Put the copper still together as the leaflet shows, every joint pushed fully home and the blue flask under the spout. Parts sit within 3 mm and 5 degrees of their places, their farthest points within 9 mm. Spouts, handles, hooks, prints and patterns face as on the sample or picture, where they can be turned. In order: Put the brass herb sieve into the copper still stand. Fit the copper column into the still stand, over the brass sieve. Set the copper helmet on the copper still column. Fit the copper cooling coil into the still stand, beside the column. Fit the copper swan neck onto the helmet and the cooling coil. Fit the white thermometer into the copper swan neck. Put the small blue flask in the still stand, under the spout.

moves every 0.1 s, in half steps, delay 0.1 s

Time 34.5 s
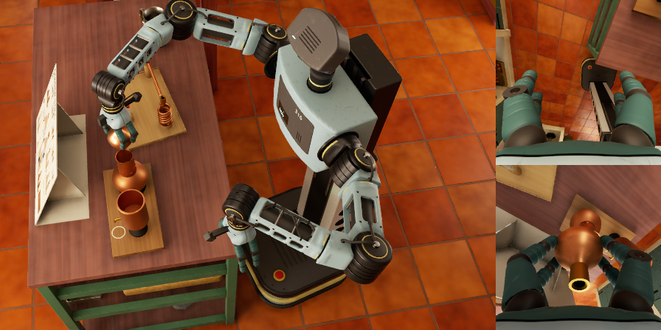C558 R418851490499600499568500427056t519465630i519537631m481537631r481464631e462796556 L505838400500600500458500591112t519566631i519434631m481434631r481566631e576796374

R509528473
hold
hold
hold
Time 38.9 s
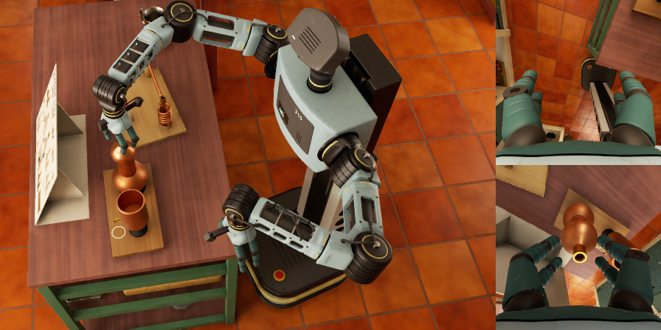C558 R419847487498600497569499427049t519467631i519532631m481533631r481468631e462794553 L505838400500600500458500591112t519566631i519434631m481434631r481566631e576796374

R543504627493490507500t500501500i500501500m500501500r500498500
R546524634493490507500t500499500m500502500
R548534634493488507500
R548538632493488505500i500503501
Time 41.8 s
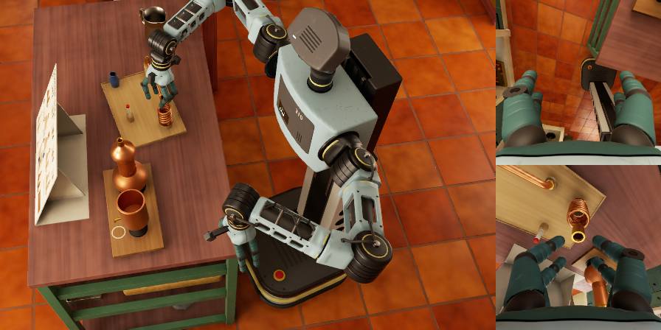C558 R440875546488598483580500440037t519474631i519527631m481527631r481473631e499814611 L505838401500600500458500591112t519566631i519434631m481434631r481566631e575796374

Ri500495498m500496499r500505499
Rt500510497i500484494m500484495r500516495
Rt500503499i500495499m500495499r500505499
Rt500498501i500503502m500502502r500497502
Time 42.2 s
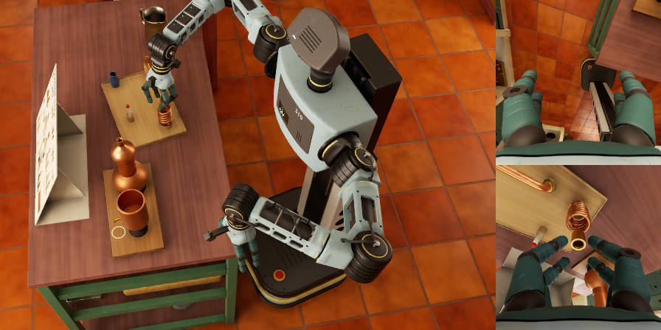C558 R440878546488598484580500440023t519480630i519519630m481520630r481481630e498814610 L505838401500600500458500591112t519566631i519434631m481434631r481566631e575796374

Ri500508503m500507503r500493503
Ri500504501m500499501r500502501
R502498502498502502500m500496500
Rm500495500r500505500
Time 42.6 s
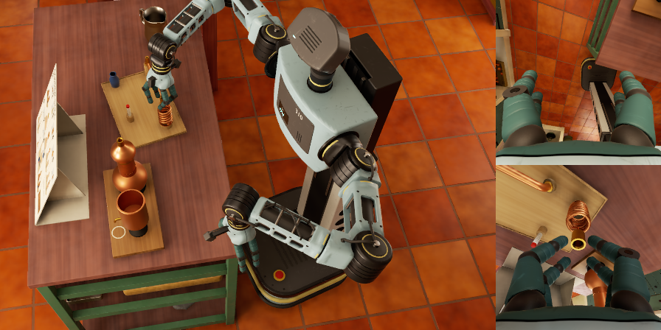C558 R440878546488598484580500440027t519478631i519521631m481520631r481480631e498814610 L505838401500600500458500591112t519566631i519434631m481434631r481566631e575796374

Rm500496500r500504500
Rm500496500r500504500
Rm500496500r500505500
Rm500496500r500505500
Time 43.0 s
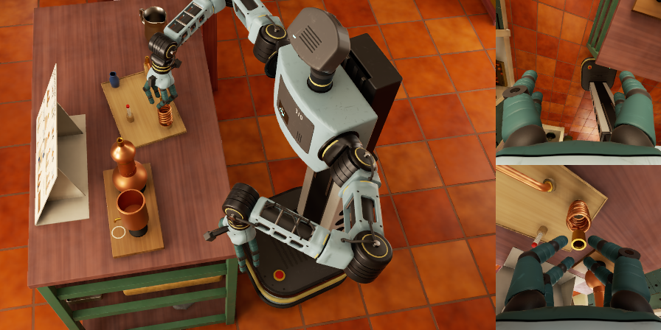C558 R440878546487598483579500439027t519478631i519521631m481515631r481486631e499814611 L505838401500600500458500591112t519566631i519434631m481434631r481566631e575796374

Rm500496500r500504500
Rm500496500r500505500
Rm500496500r500505500
Rm500496500
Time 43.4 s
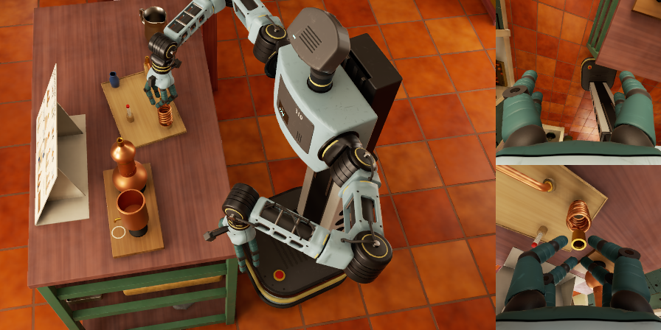C558 R439878546487598483579500439027t519478631i519521631m481510631r481491631e499814611 L505838401500600500458500591112t519566631i519434631m481434631r481566631e575796374

Rm500496500r500503500
Rt500504499i500495499m500495498r500505498
Rt500517494i500476490m500477487r500523486
Rt500505500i500496501m500496500r500502500
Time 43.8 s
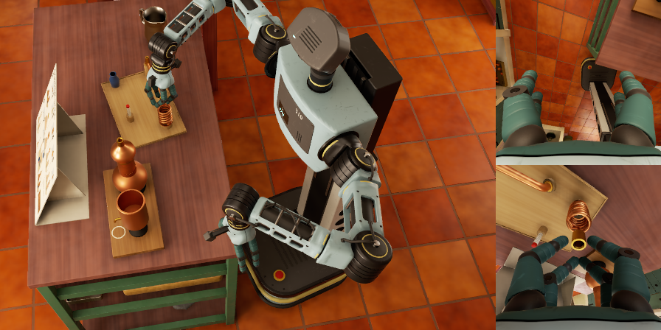C558 R439878546487598483579500439022t519480631i519519630m481507631r481495631e499814611 L505838401500600500458500591112t519566631i519434631m481434631r481566631e575796374

Rt500499501i500501501m500497499r500503499
Rt500511496i500482493m500479488r500521488
Rt500523488i500464478m500464472r500537471
Rt500528483i500459470m500459463r500541462
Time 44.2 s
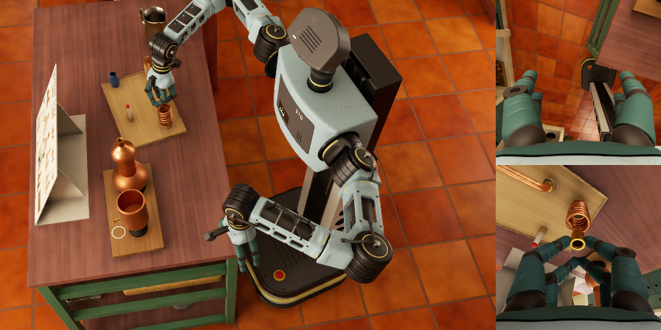C558 R440878546487598483579500439014t519484630i519514630m481506631r481496631e499814611 L505838401500600500458500591112t519566631i519434631m481434631r481566631e575796374

hold
Rt500527484i500460469m500459463r500541462
hold
Rt500527485
R502490500
R502468500
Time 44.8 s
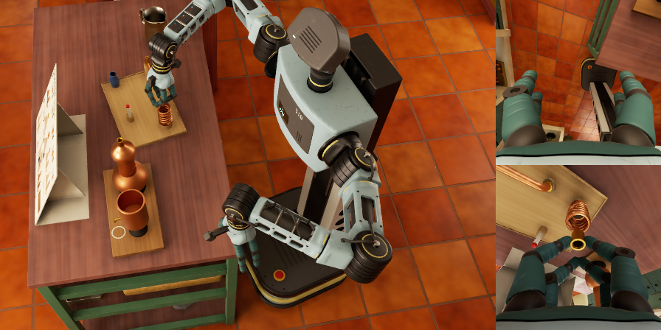C558 R440878546487598483579500439012t519485629i519514630m481505630r481496631e499814611 L505838401500600500458500591112t519566631i519434631m481434631r481566631e575796374

R503440496
R504412478
R504402454
R504408419500500500500
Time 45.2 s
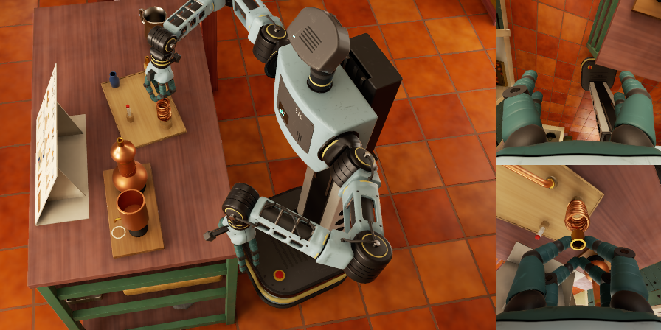C558 R440868545487598483579500439012t519486629i519514630m481505630r481496631e499814611 L505838401500600500458500591112t519566631i519434631m481434631r481566631e575796374

R504424393
R503438375e412452436
R504446369e411442426
R507448367
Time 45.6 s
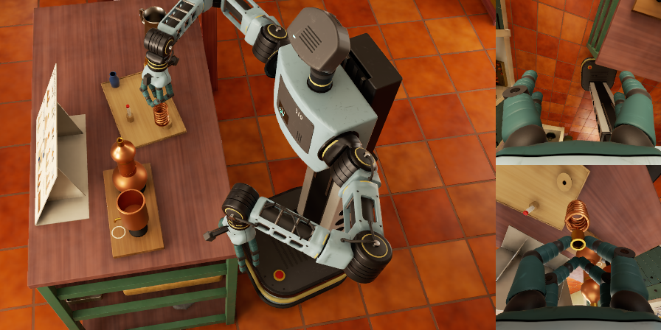C558 R440856528487598483579500439012t519486629i519514630m481505630r481496631e488809604 L504838401500600500458500591112t519566631i519434631m481434631r481566631e575796374

R507448367
R507448365
R507448365
R505450365
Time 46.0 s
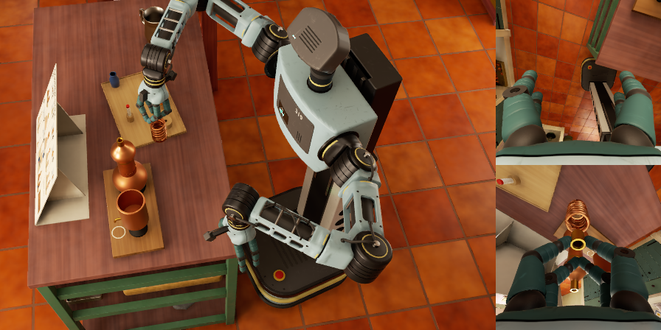C558 R440848506487598484579500439012t519486629i519514630m481505630r481496631e474799589 L505838401500600500458500591112t519566631i519434631m481434631r481566631e575796374

R505450367e458452379
R503450367498500500500
R498448368
R491448366
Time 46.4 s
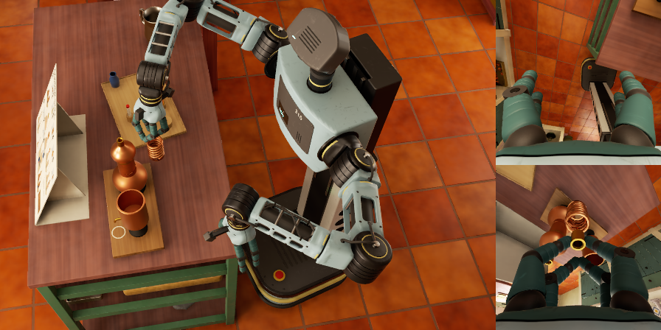C558 R440840483488598484579500439012t519486629i519514630m481505630r481496631e466791569 L505838400500600500458500591112t519566631i519434631m481434631r481566631e575796374

R482448369
R470450371
R456450379
R442456389500498502500
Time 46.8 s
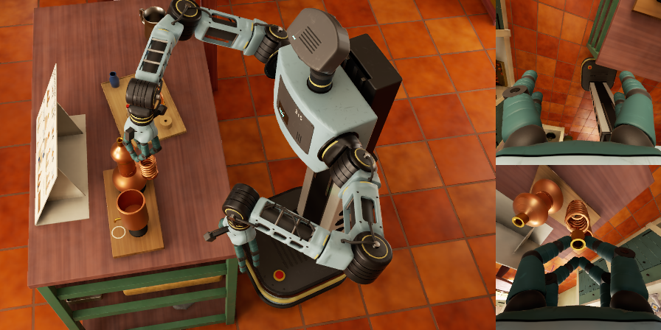C558 R436831461488598484579500439012t519486629i519514630m481505630r481496631e464786547 L505838400500600500458500591112t519566631i519434631m481434631r481566631e576796374

R437466404i500459468
R446488428
R460504450498500502500
R476510476
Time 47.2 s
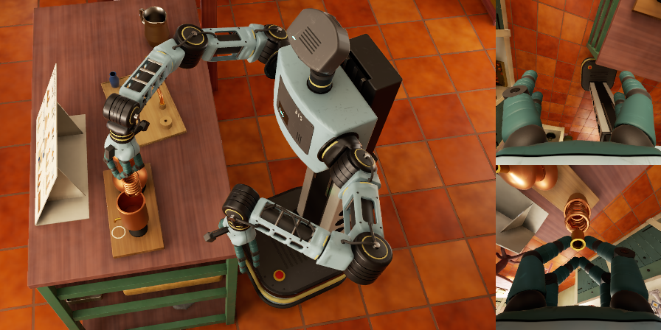C558 R427827445489598485580500440012t519486629i519514630m481505630r481496631e469787522 L505838400500600500458500591112t519566631i519434631m481434631r481566631e576796374

R487506494
hold
hold
hold
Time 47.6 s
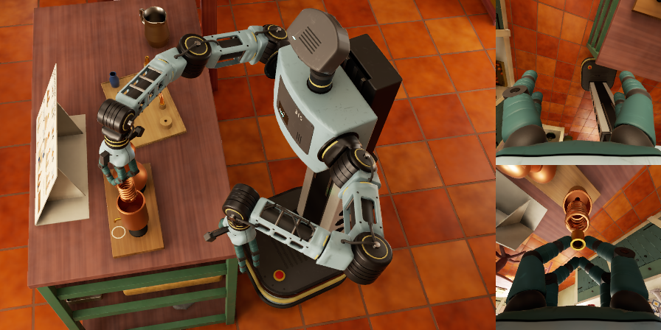C558 R425828443488598484580499440012t519486629i519514630m481505630r481496631e472789515 L505838400500600500458500591112t519566631i519434631m481434631r481566631e576796374

Rt499526486
hold
R501500506
R503500509
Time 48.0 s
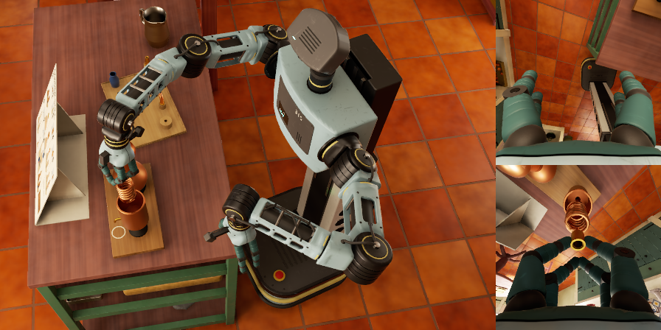C558 R425828443488598484580500440012t518485629i519514630m481505630r481496631e472789516 L505838400500600500458500591112t519566631i519434631m481434631r481566631e576796374

hold
hold
hold
R503500505
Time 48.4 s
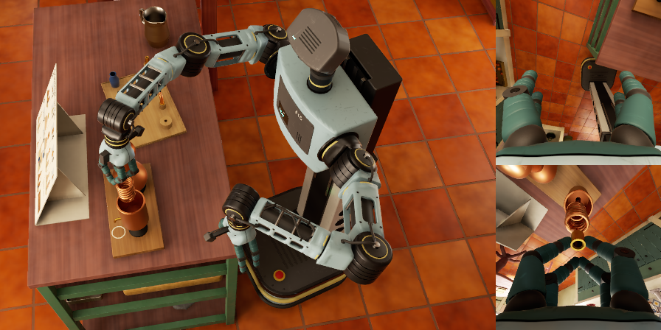C558 R425828443488598484580500440012t518485629i519514630m481505630r481496631e471789517 L505838400500600500458500591112t519566631i519434631m481434631r481566631e576796374

R503508505498500498500
R503522505499500494500
R503548505
R503572505499500496500
R503586505
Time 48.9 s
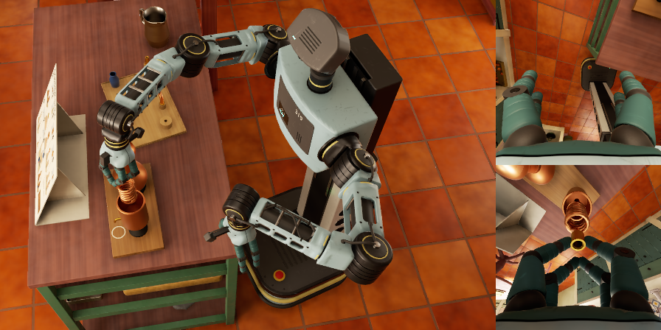C558 R425831443490598483580498440012t518485629i519514630m481505630r481496631e471791517 L505838400500600500458500591112t519566631i519434631m481434631r481566631e576796374

R501588504
R501582504
R503574505
R504558503t501526486i500459466
